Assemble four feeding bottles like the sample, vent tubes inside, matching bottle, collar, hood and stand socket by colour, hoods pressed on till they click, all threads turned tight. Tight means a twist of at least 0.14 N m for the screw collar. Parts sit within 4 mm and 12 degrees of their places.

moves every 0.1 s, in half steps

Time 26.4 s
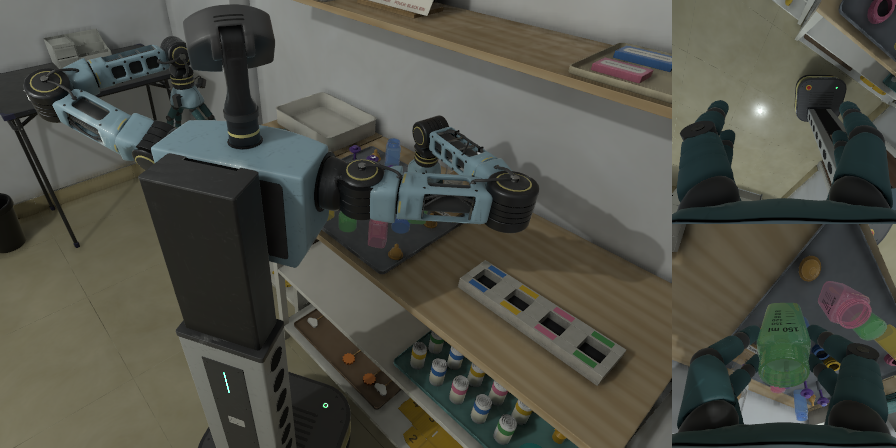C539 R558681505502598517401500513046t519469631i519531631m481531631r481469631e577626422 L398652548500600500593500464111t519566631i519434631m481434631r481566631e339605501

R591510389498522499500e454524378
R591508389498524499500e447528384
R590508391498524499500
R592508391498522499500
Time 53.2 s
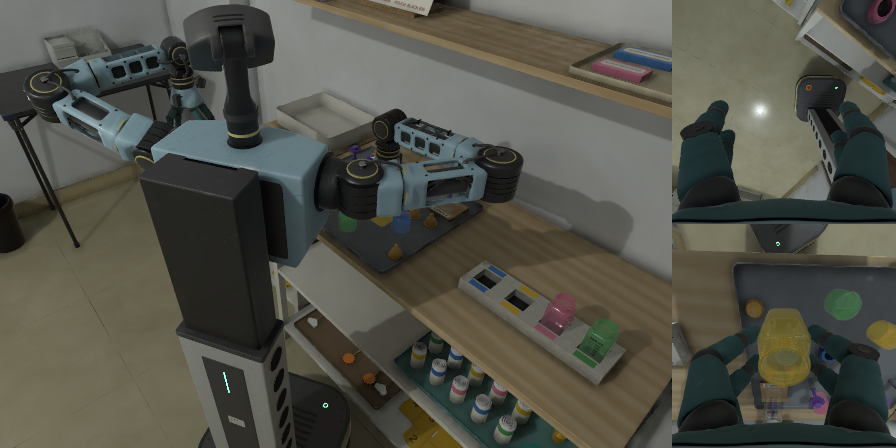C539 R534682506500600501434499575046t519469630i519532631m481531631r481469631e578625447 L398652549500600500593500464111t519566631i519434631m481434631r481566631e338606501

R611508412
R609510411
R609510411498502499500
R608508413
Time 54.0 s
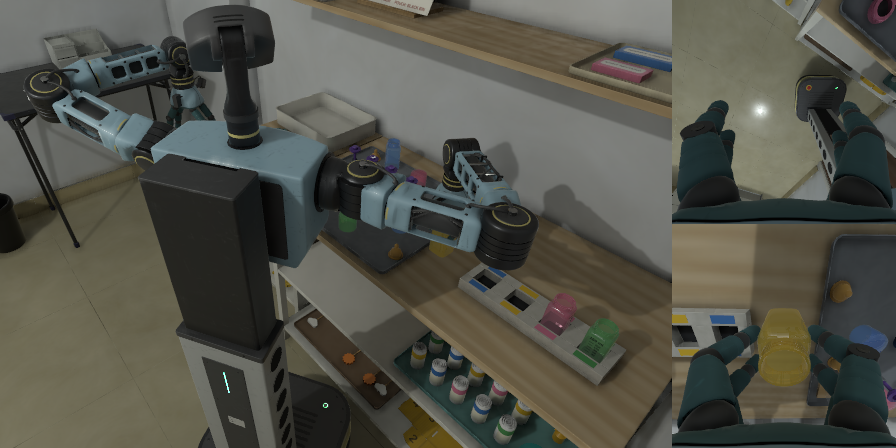C539 R571685477499600501435499576046t519469630i519532631m481531631r481469631e570627402 L398652548500600500593500464111t519566631i519434631m481434631r481566631e339606502

R609508411498502499500e455508433
R609508411e460504447
R609510411e466502457
R609510411499502497500e473500468
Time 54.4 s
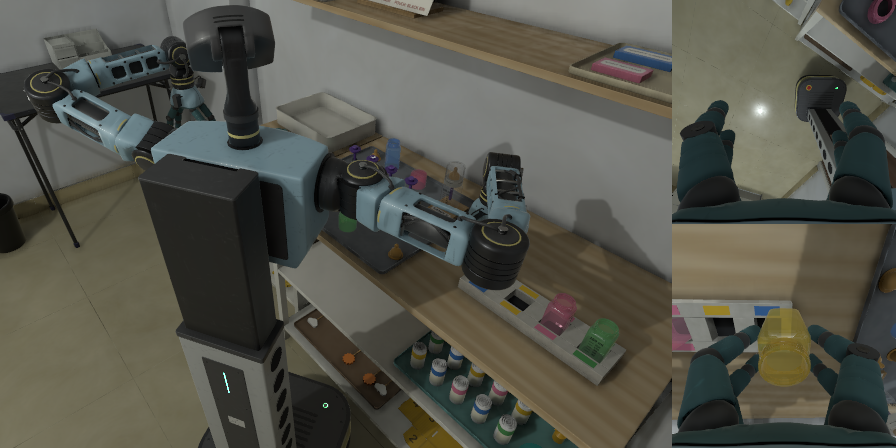C539 R589687463499600501436499577046t519469630i519532631m481531631r481469631e562628392 L398651548500600500593500464111t519566631i519434631m481434631r481566631e339606502

R609510411e480502479
R606512414499502497500e486502485
R598514418499502497500e494502494
R578518435499502497500
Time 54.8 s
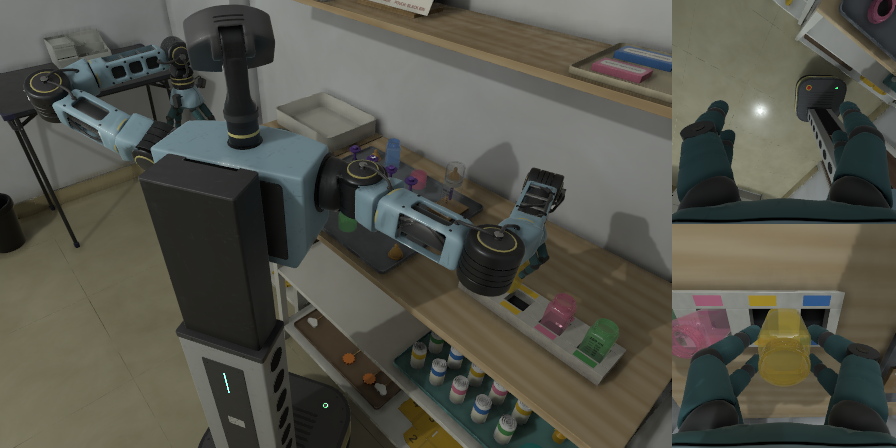C539 R607689449499600501437499578046t519469630i519532631m481531631r481469631e560629389 L398651548500600500593500464111t519566631i519434631m481434631r481566631e339605502

R555520453
R530516472
hold
hold
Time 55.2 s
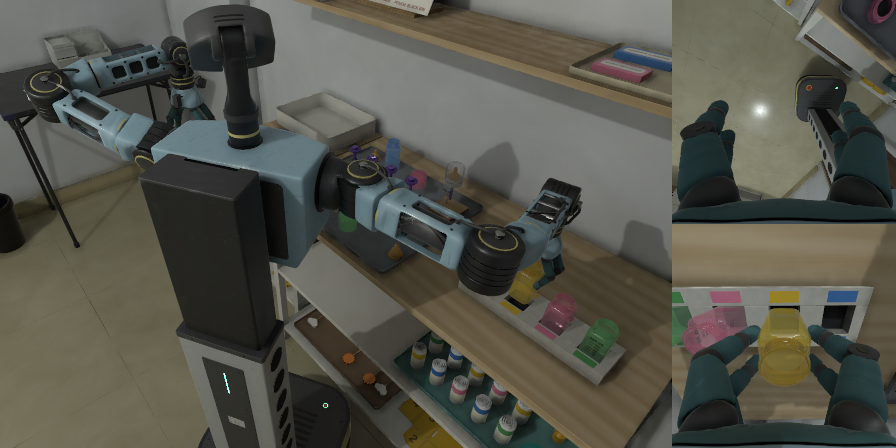C539 R612692444500600500437499578046t519469630i519532631m481531631r481469631e560629389 L398651548500600500593500464111t519566631i519434631m481434631r481566631e339605502

hold
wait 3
R497500501
hold
hold
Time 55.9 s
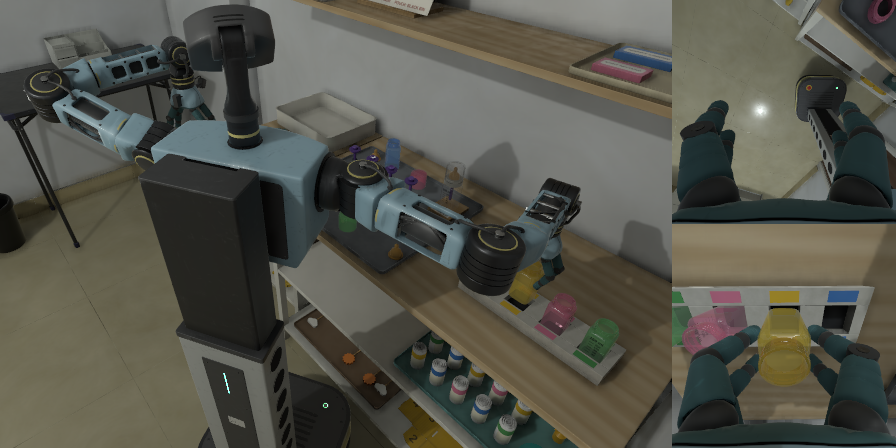C539 R612692444500600500437500578046t519469630i519532631m481531631r481469631e560629389 L398651548500600500593500464111t519566631i519434631m481434631r481566631e339605502

R498498499
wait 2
R498514499
R500528500
R500538500
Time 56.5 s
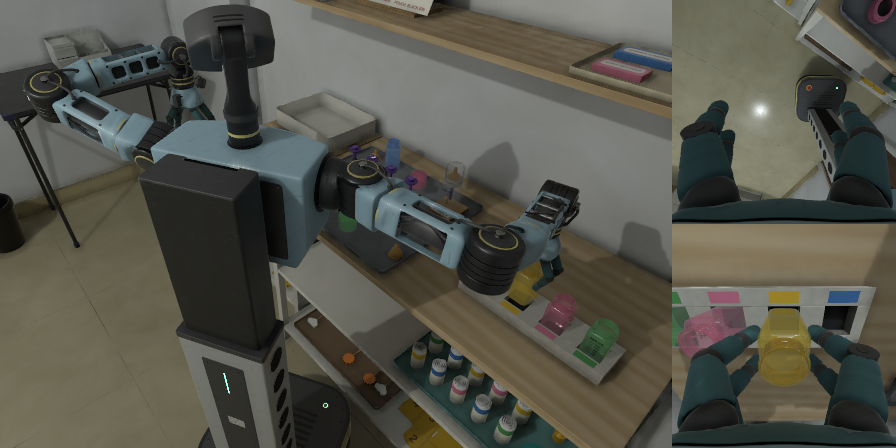C539 R612694444500600500437500578046t519469630i519532631m481531631r481469631e560629389 L398651548500600500593500464111t519566631i519434631m481434631r481566631e339605502

R500538500
R498536499
R499532497
R497522497
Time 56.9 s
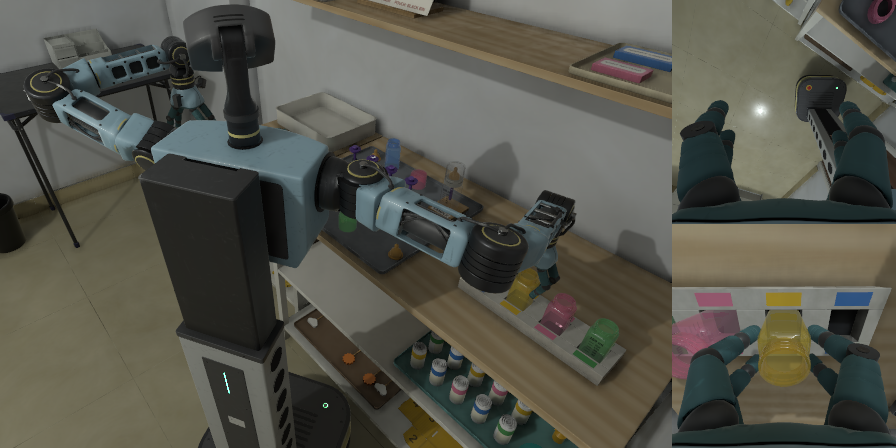C539 R612701445500600500437500578046t519469630i519532631m481531631r481469631e561629390 L398651548500600500593500464111t519566631i519434631m481434631r481566631e339605502

hold
R498502499
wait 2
Rt500508499i500487498m500487498r500513498
Rt499500500i500501500m500499500r500499500
Rt500498500i500502500m500502500r500498500
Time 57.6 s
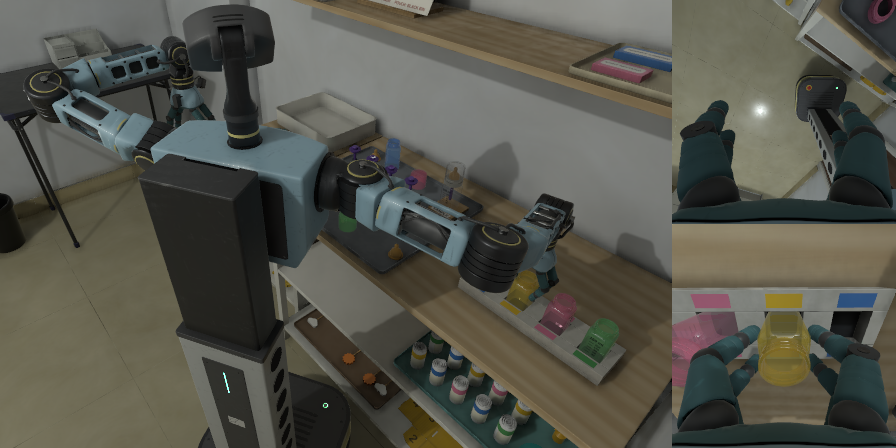C539 R612702444500600500437500578049t518468631i519533631m481532631r481468631e561629391 L398651548500600500593500464111t519566631i519434631m481434631r481566631e339605502

Rt500496500i500504500m500504500r500496500
Rt500492500i500508500m500508500r500493500
Rt500492500m500508500r500492500
Rt500495500i500504500m500505500r500495500
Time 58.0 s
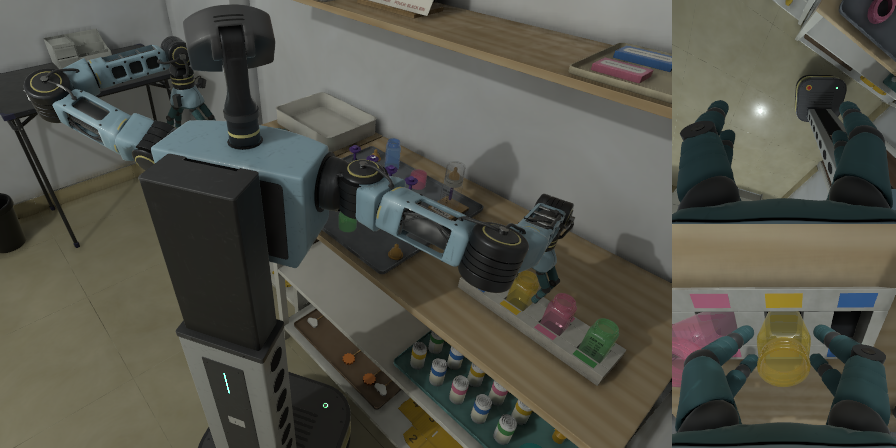C539 R612702445500600500437500578063t519460631i519539631m481539631r481461631e561629391 L398651548500600500593500464111t519566631i519434631m481434631r481566631e339605502

Rt500499500
R498486499
R498466499
R498436499500502500500t500511500i500489500m500489500r500511500e492500491
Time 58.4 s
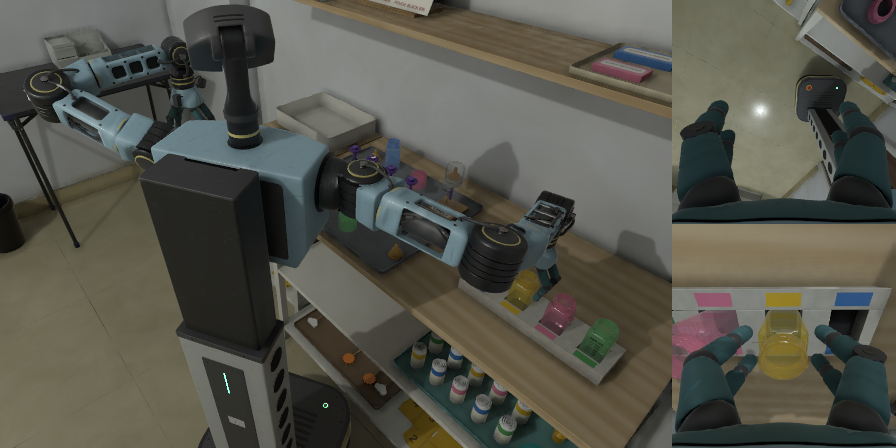C539 R612699445500600500437500578063t519460631i519540631m481540631r481460631e561628390 L398651548500600500593500464111t519566631i519434631m481434631r481566631e339605502

R497404503t500505500i500493500m500494500r500507500e492500491
R489388520500504500500t500504500i500496500m500497500r500504500
R477390545500506500500t500505500i500495500m500495500r500505500
R465416575499508502500t500506500i500491499m500491499r500509499
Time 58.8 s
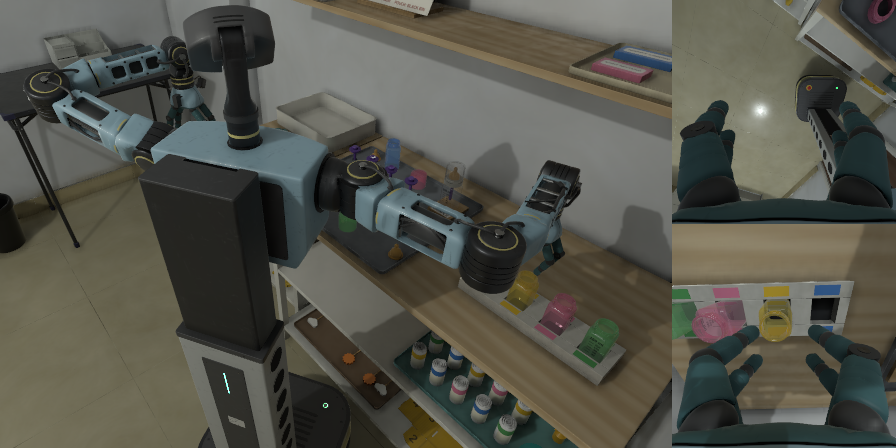C539 R610681449501600500439500579047t519468631i519532631m481532631r481468631e561628390 L398651548500600500593500464111t519566631i519434631m481434631r481566631e339606502

R453450600499508502500t500504500i500496500m500496500r500504500
R447482617499508502500t500505500i500492499m500492499r500508499
R443502624500506500500t500500501i500501500m500501500r500499500
R443512624500506500500t500499500
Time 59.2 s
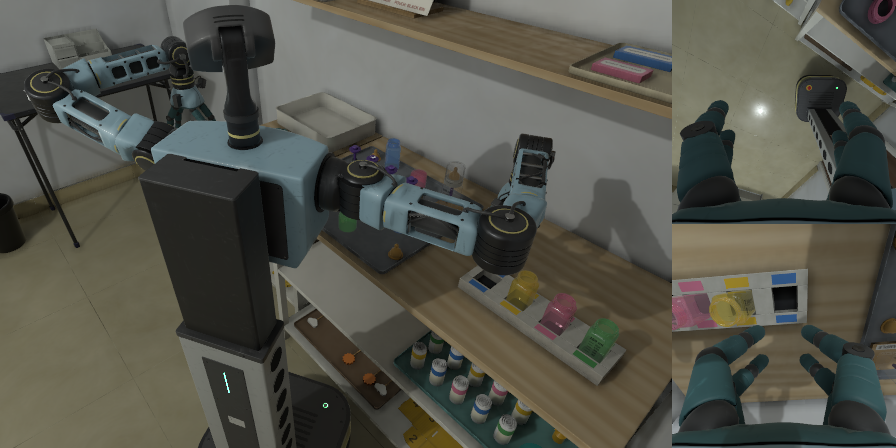C539 R602678469500600499443501582038t519472631i519526631m481527631r481473630e568627399 L398652548500600500593500464111t519566631i519434631m481434631r481566631e339606502

R441514624502506501500t500498500r500497501
R441514624502508501500
R441516624502508501500
R441516622502508501500
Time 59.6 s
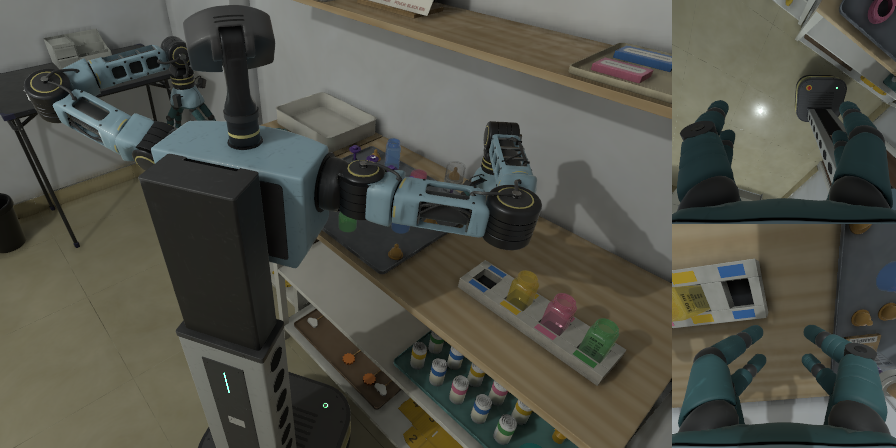C539 R592681491500600499447501585041t519471631i519528631m481529631r481471631e575626414 L398652548500600500593500464111t519566631i519434631m481434631r481566631e339606502

R441516622502508501500
R441516622502508501500e520498612
R443516624502508501500e510496617
R443514624503506499500e503496621
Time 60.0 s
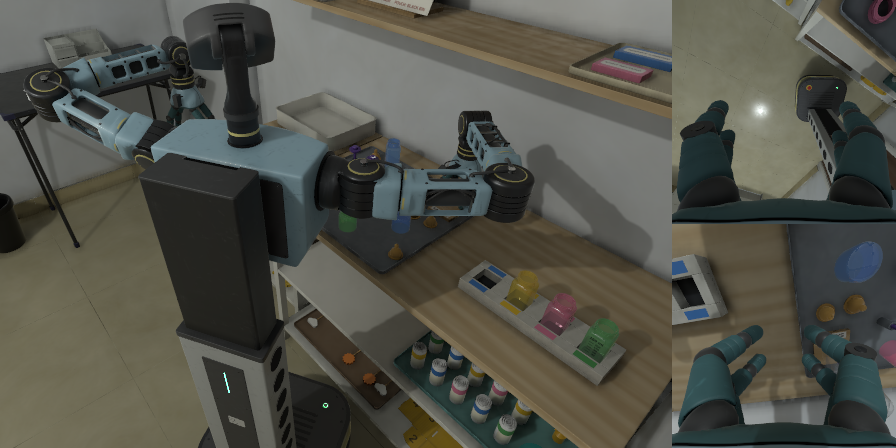C539 R583683512500600499451501587041t519471631i519528631m481529631r481471631e579626433 L398651548500600500593500464111t519566631i519434631m481434631r481566631e338605502

R443516622503506499500e494502622
R443516622503506499500e483502623
R443514622503508499500
R443514622502508501500
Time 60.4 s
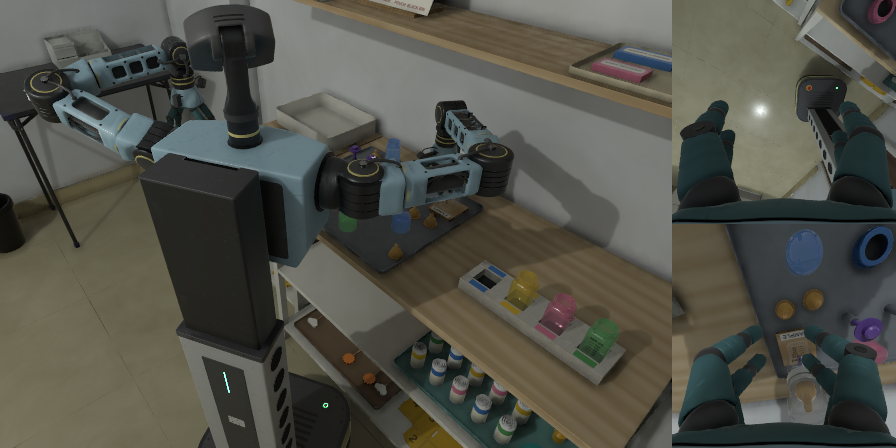C539 R574686531500600499454501589041t519471631i519528631m481529631r481471631e577626455 L398652549500600500593500464111t519566631i519434631m481434631r481566631e338606501

R443516622502508501500
R444518621503508499500
R447520617503508499500
R455524601503508499500
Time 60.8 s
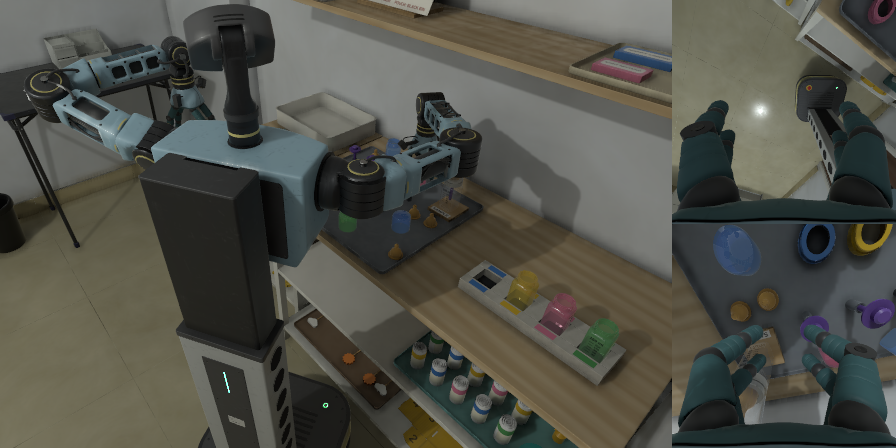C539 R564690554499600499459501591041t519471631i519528631m481529631r481471631e567628476 L398652549500600500593500464111t519566631i519434631m481434631r481566631e338605501

R465526575503506499500
R479522546503506499500
hold
hold
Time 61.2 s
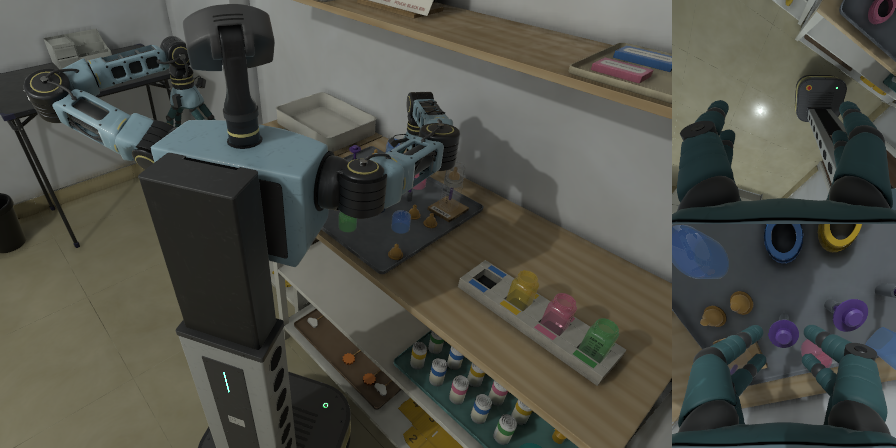C539 R560693563500600499462501592041t519471631i519528631m481529631r481471631e557631486 L398652549500600500593500464111t519566631i519434631m481434631r481566631e338605501

R503500499
hold
hold
R501514498
R501530496503500499500
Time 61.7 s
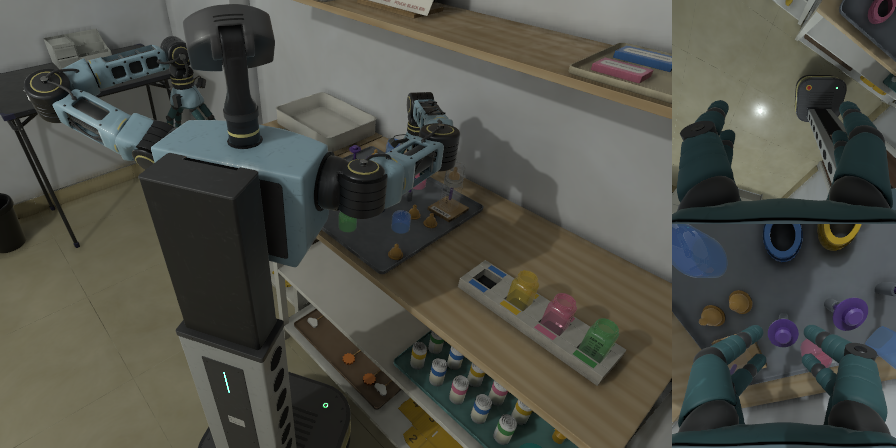C539 R560694563500600500462500592041t519471631i519528631m481529631r481471631e557631486 L398652549500600500593500464111t519566631i519434631m481434631r481566631e338606501

R501542496
R503544497
R501532498
R501518498
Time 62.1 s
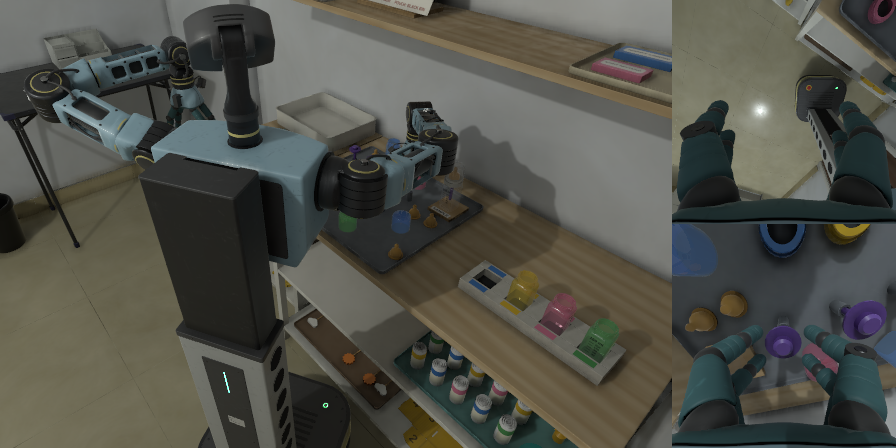C539 R560701563500600500462500592041t519471631i519528631m481529631r481471631e557634487 L398652549500600500593500464111t519566631i519434631m481434631r481566631e338606501

R501508496
R501502496
hold
hold
Rt500505500i500496500m500495500r500505500
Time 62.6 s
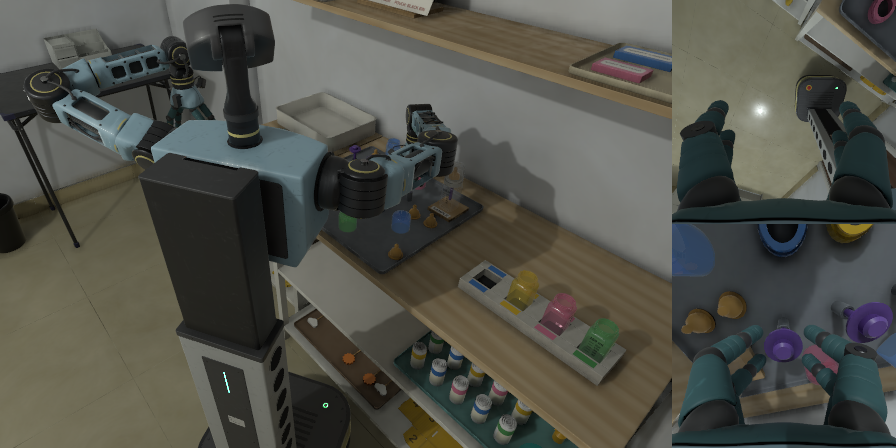C539 R560702563500600500462500592041t519471631i519528631m481529631r481471631e557635487 L398652549500600500593500464111t519566631i519434631m481434631r481566631e338606501

hold
Rt500505500i500496500m500495500r500506500
Rt500505500i500496500m500495500r500506500
Rt500505500i500496500m500495500r500505500
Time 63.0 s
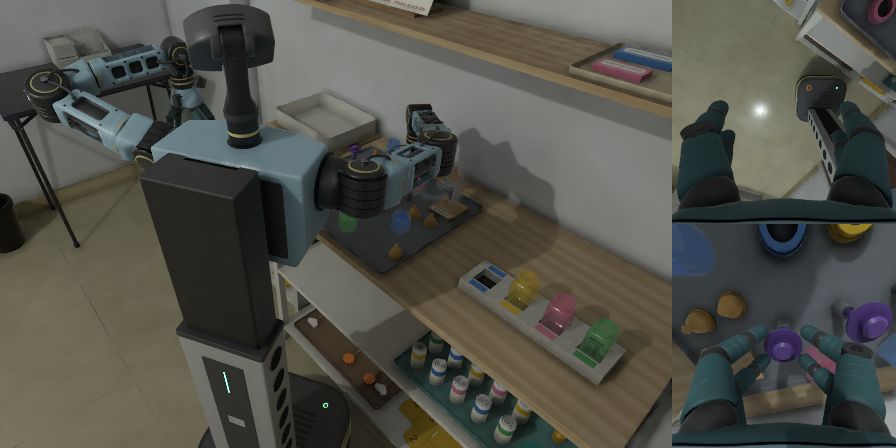C539 R560702563500600500462500592031t519477631i519524631m481523631r481477631e557635487 L398652549500600500593500464111t519566631i519434631m481434631r481566631e338606501

Ri500496500
Rt500502499m500497499r500504499
Rt500505498i500492498m500491497r500510497
Rt500509496i500486495m500485494r500515494
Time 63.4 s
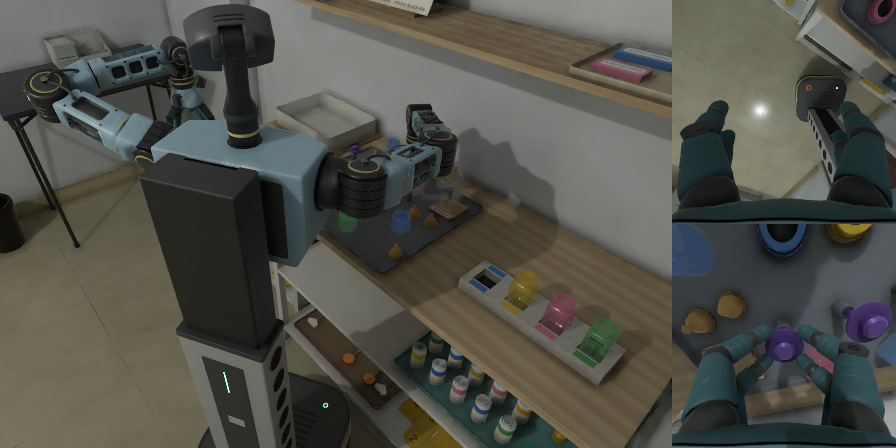C539 R560702563500600500462500592026t519480631i519522631m481521631r481480631e557635487 L398652549500600500593500464111t519566631i519434631m481434631r481566631e338606501

Rt500510497i500485495m500484495r500515495
Rr500514495
hold
Rt500507498
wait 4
R501498496
hold
hold
hold
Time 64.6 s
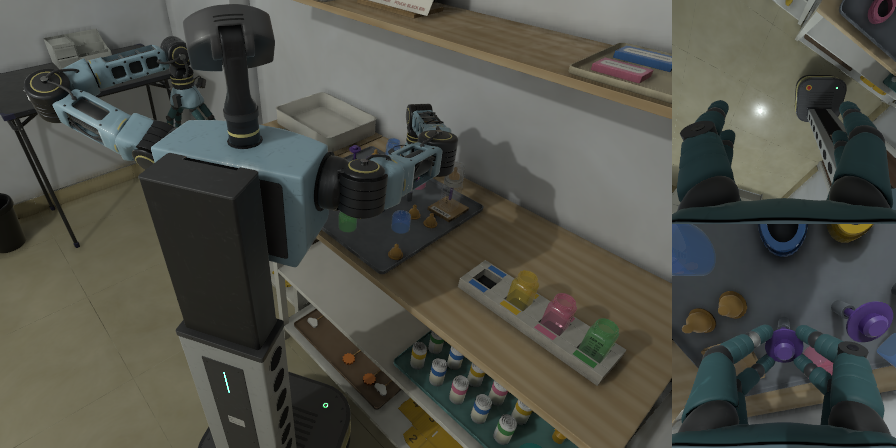C539 R560702563500600500462500592022t519481630i519520630m481519630r481482630e557635486 L398652549500600500593500464111t519566631i519434631m481434631r481566631e338606501

R499478496
R499454496e506474502
R502420492
R508398482
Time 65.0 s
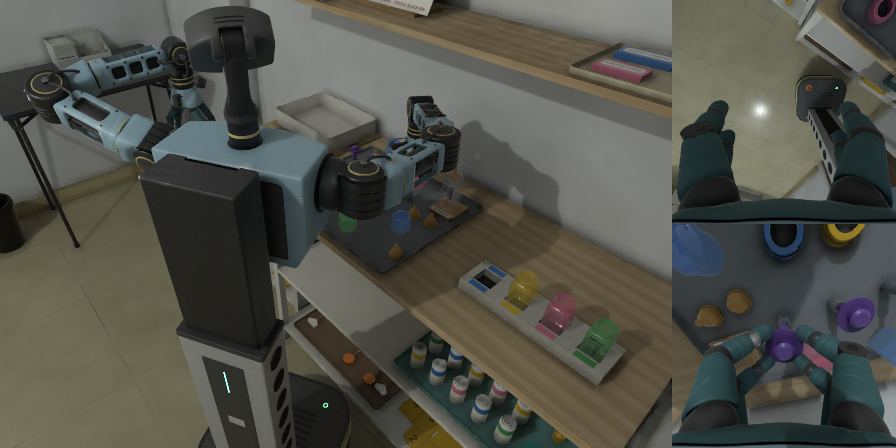C539 R560693562501600501462500592022t519481630i519520630m481519630r481482630e558631486 L398652549500600500593500464111t519566631i519434631m481434631r481566631e338606501

R521394456
R536408430
R550434405
R559458389
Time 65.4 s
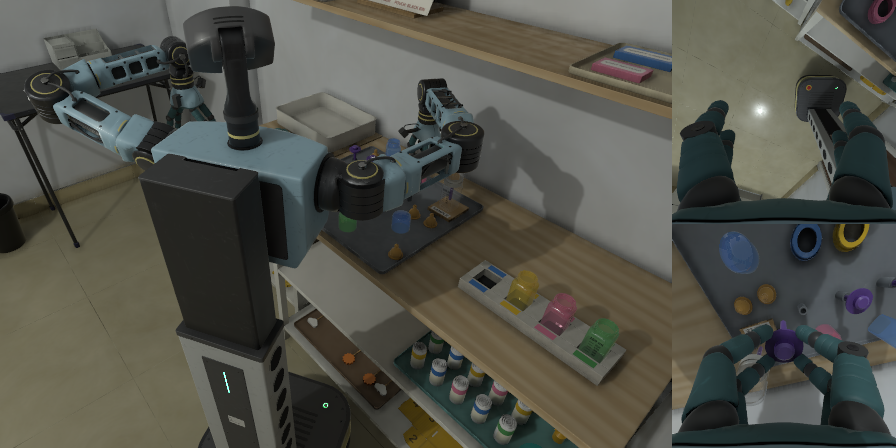C539 R566679551501600501462499592022t519481630i519520630m481519630r481482630e567625475 L398652549500600500593500464111t519566631i519434631m481434631r481566631e338606501

R564478380e559490391
R565486378
R563490377497500501500
R563492377
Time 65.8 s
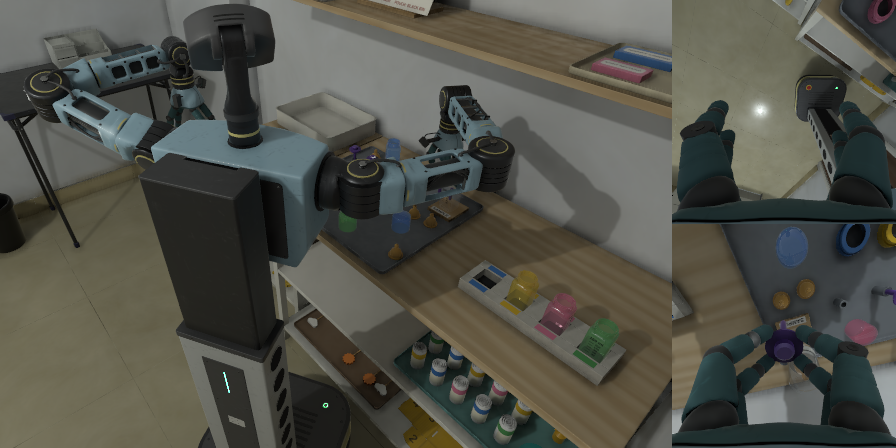C539 R577676530501600501462499592022t519481630i519520630m481519630r481482630e576624455 L398652548500600500593500464111t519566631i519434631m481434631r481566631e338605501

R563492377
R563492377
R563492377
R564492376t499507498i501487495m501487495r501513495
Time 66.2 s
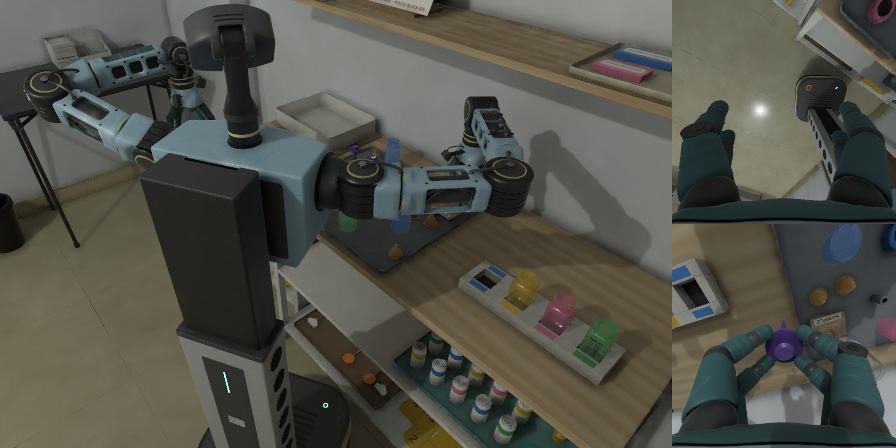C539 R587675512500600501462499592022t519481630i519520630m481519630r481482630e579625436 L398652548500600500593500464111t519566631i519434631m481434631r481566631e338605501

R565492376
R565492378
R565492378
R562492379
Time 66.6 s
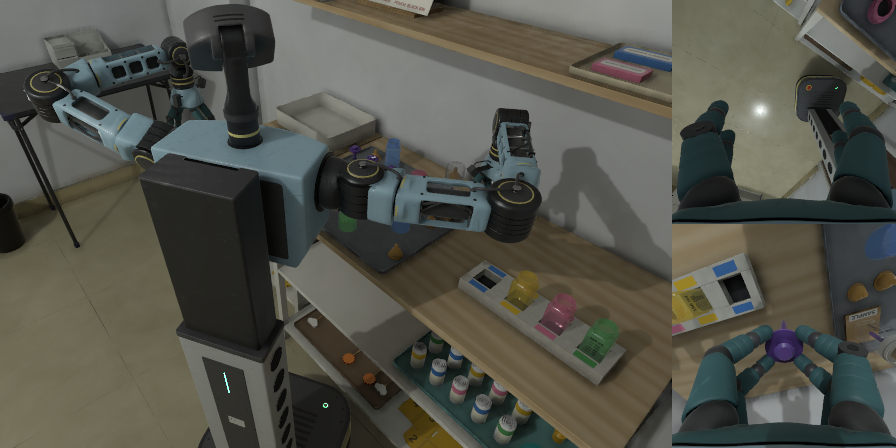C539 R599673489500600501462499592022t519481630i519520630m481519630r481482630e576625418 L398651548500600500593500464111t519566631i519434631m481434631r481566631e338605502

R562492379e472510419
R562492379e470512429
R562490379e470514436 Le501496498
R562490379
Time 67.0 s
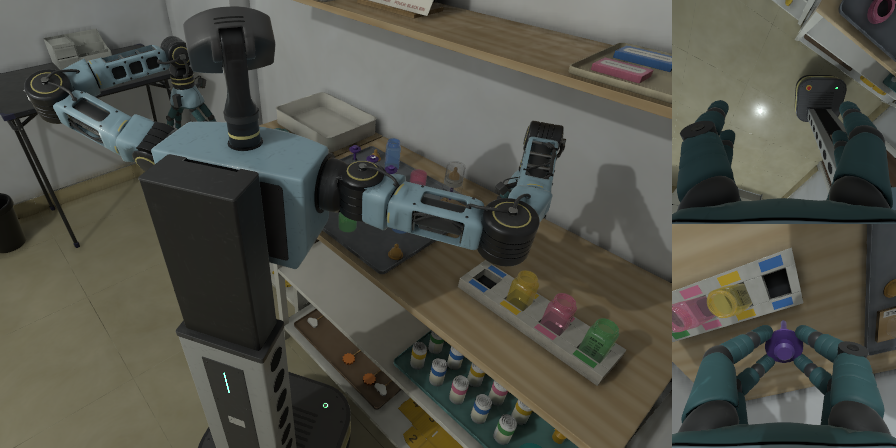C539 R610672469500600501462499592022t519481630i519520630m481519630r481482630e571627405 L398651548500600500593500464111t519566631i519434631m481434631r481566631e339606502

R562490379
R562492379i501487496m501487495r501513496
R563492377i501487496m501487495r501513496
R562490379i501487495m501487495r501513495
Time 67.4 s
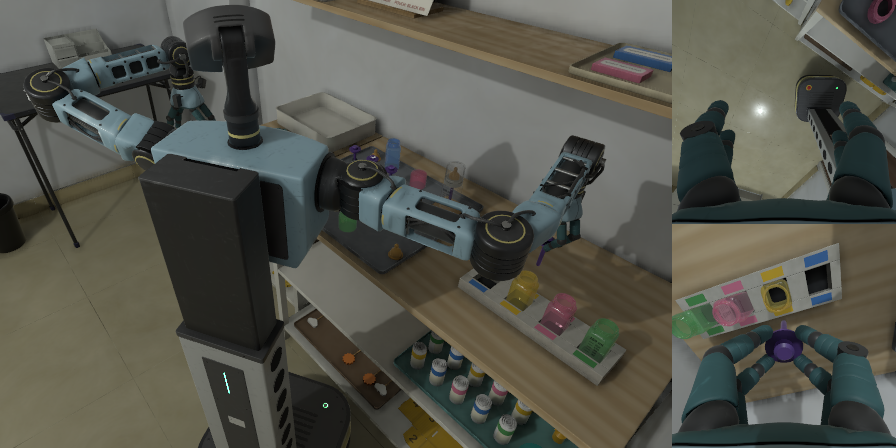C539 R621671448500600501462499592022t519481630i519519630m481519630r481481631e566628397 L398652548500600500593500464111t519566631i519434631m481434631r481566631e339605501

R562490379i501488495m501487495r501513495
R562490379i501488495m501487495r501513495e491502489
R562492379i501488496m501487495r501513495e499504497
R562492381i501488496m501487495r501514495
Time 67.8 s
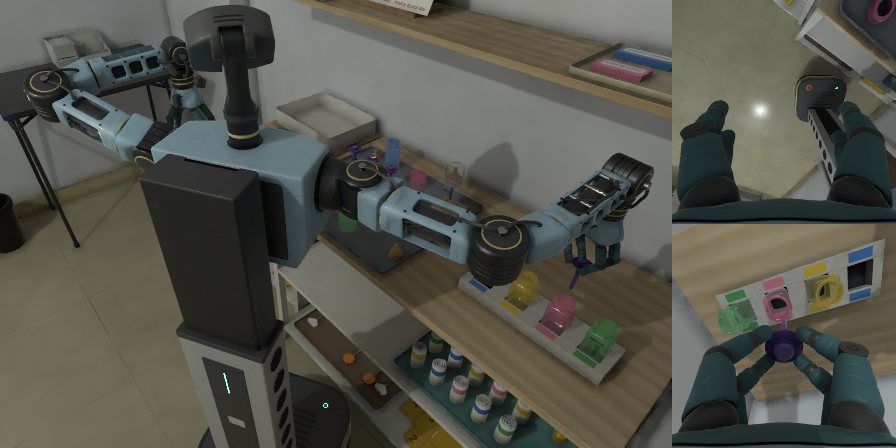C539 R632669427499600501462499592022t519481630i519519630m481519630r481482631e564628394 L398651548500600500593500464111t519566631i519434631m481434631r481566631e339605501

R560494385i501487496m501487495r501514495
R556498392i501487496m501487495r501514495
R544506411i501487496m501487495r501514495
R531512438i501487496m501487495r501514495
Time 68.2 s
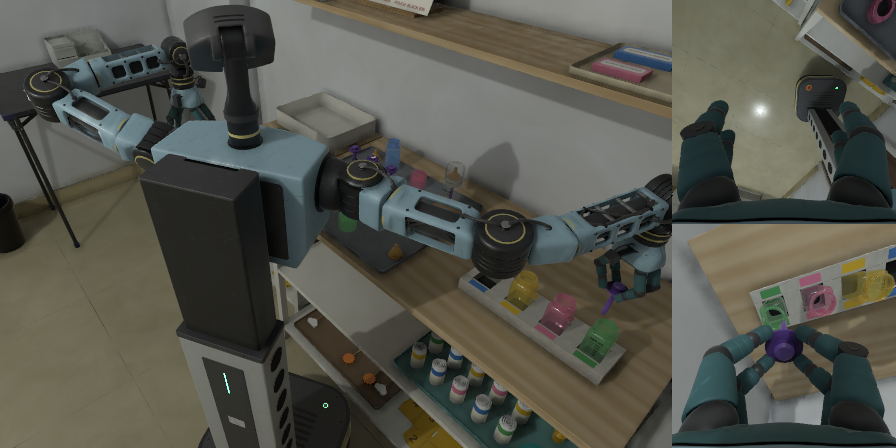C539 R641670410499600501462499592022t519481630i519520630m481519630r481482631e566627397 L398651548500600500593500464111t519566631i519434631m481434631r481566631e339605501

R517510466i501487496m501487495r501514495
Ri501487495m501487495r501514495
R501500496i501487495m501487495r501513495
Ri501487495m501487495r502513495
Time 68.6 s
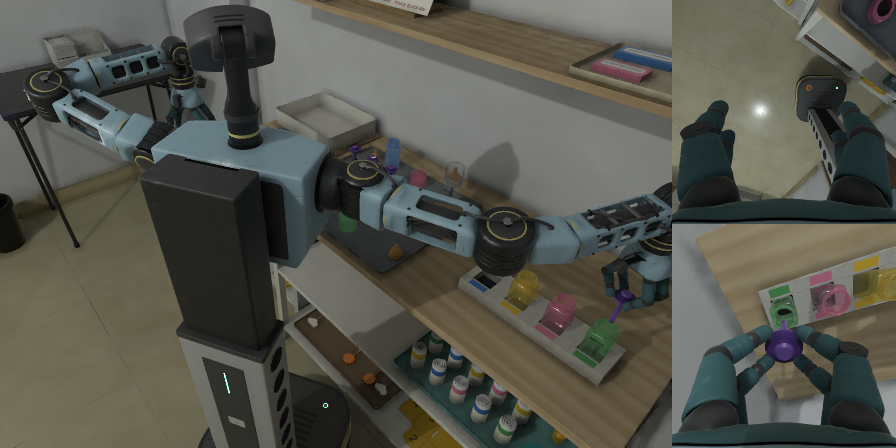C539 R642671407500600500462500592022t519481630i519519630m481519630r481482631e567627398 L398651548500600500593500464111t519566631i519434631m481434631r481566631e339605501

Ri502488496m502487495r502513495
Ri502488496m502487496r502514495
Ri502488496m502487496r502514495
R497498501i502488496m502487495r502514495
Ri502488496m502487495r502513495
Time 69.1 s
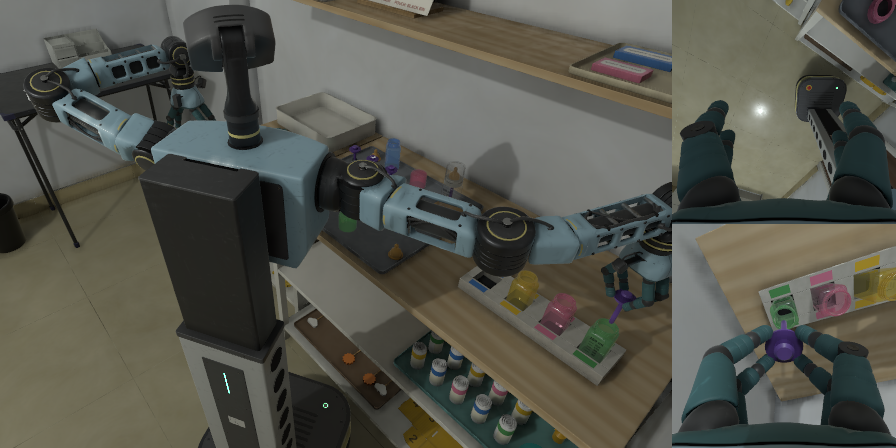C539 R642671407500600500462500592022t519481630i519519630m481519630r481482631e567627398 L398651548500600500593500464111t519566631i519434631m481434631r481566631e339605501

Ri502488496m502487495r502513495
R497498501i502488496m502487495r502513495
Ri502488496m502487495r502513495
Ri502488496m502487495r502513495
Ri502488496m502487495r502513495
R496508499i502488496m502487495r502513495
R494524498i502488496m502487495r502514495
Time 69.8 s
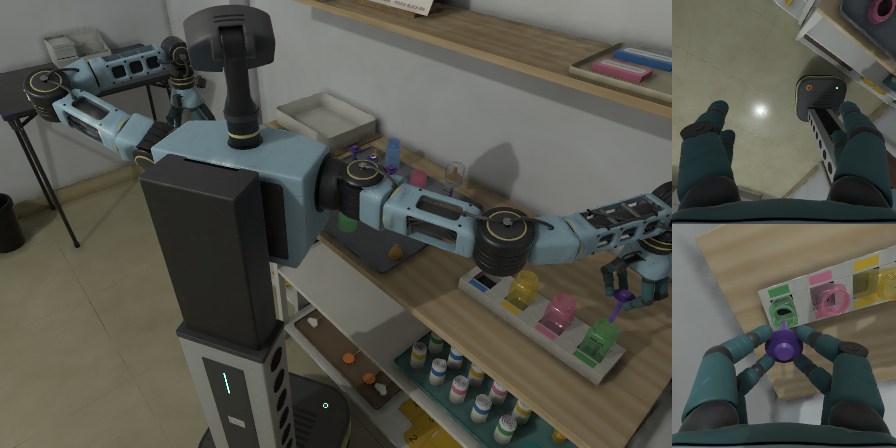C539 R642671407500600500462500592022t519481630i519519630m481519630r481482631e567627398 L398651548500600500593500464111t519566631i519434631m481434631r481566631e339605501

R494548498i502488496m502487495r502514495
R496574499i502488496m502487495r502514495
R496586499i502488496m502487495r502513495
R496584499i502488496m502487495r502513495
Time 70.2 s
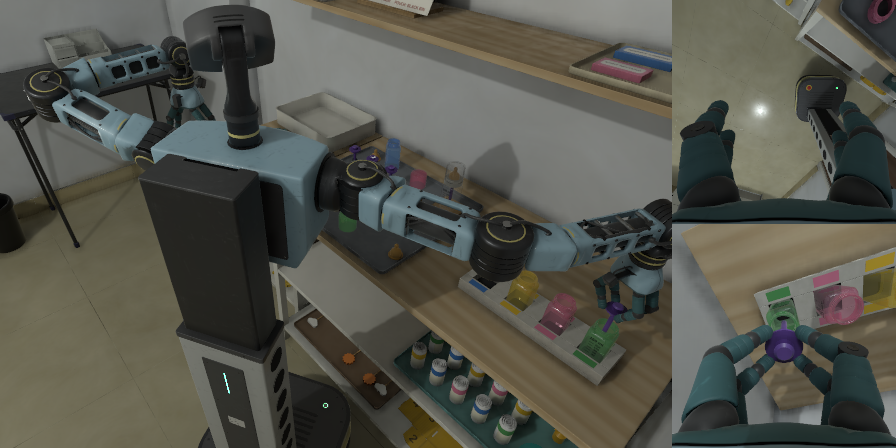C539 R642682407500600500462500592022t519481630i519519630m481519630r481482631e566629397 L398651548500600500593500464111t519566631i519434631m481434631r481566631e339605501

R498566499500500500500i502488496m502487496r502513495
R498548499i502488496m502487496r502514495
R498528499i502488496m502487495r502514495
R496514499i502488496m502487495r502513495
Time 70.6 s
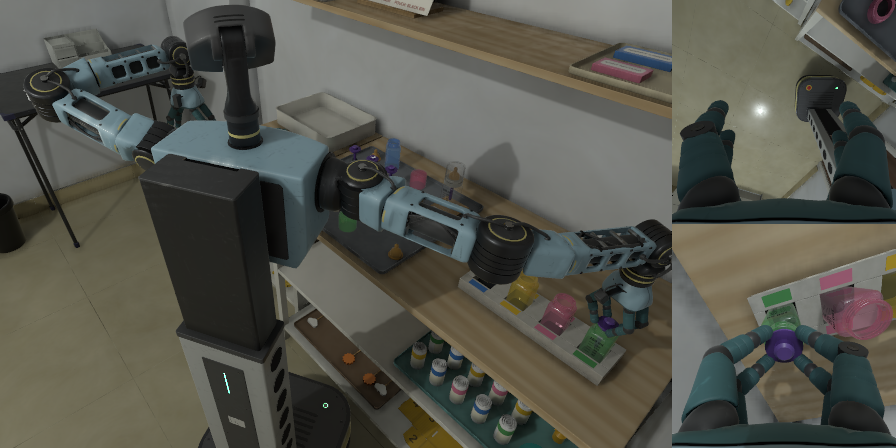C539 R642692407500600500462500592022t519481630i519519630m481519630r481482631e566630397 L398651548500600500593500464111t519566631i519434631m481434631r481566631e339605501

Ri502488496m502487495r502513495
R498502499i502488496m502487496r502513496
Ri502488495m502487495r502513495
Ri502487495m502487495r502513495
Rt500504499i501494498m501493498r501507498
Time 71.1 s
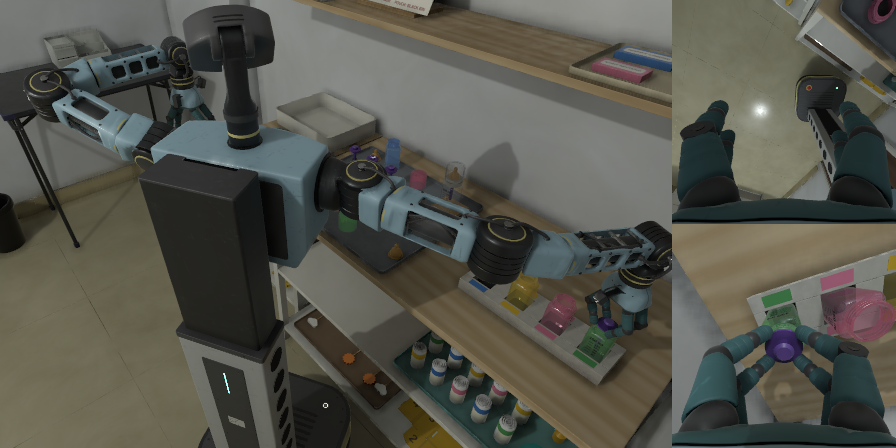C539 R642693407500600500462500592022t519481630i519519630m481518630r481482630e566630397 L398652548500600500593500464111t519566631i519434631m481434631r481566631e339605501

Rt500501500i500500501m500500501r500501500
Rt500498500i500502500m500502500r500498500
Rt500496500i500504500m500504500r500496500
Rt500492500i500508500m500508500r500491500
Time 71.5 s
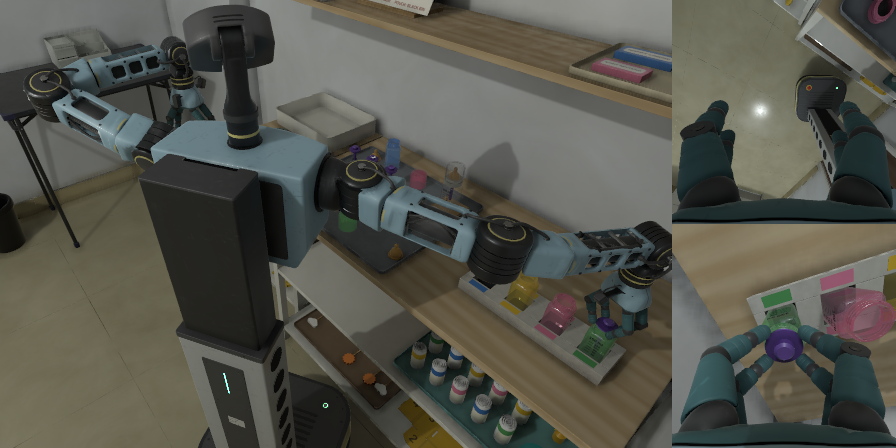C539 R642693407500600500462500592029t519478630i519523630m481522631r481479630e566630397 L398652548500600500593500464111t519566631i519434631m481434631r481566631e339605501

Rt499491500i500509500m500509500r500490500
Ri500506500m500506500r500491500
Rt500498500i500502500r500496500
R498486499t500500501i500500501r500500501
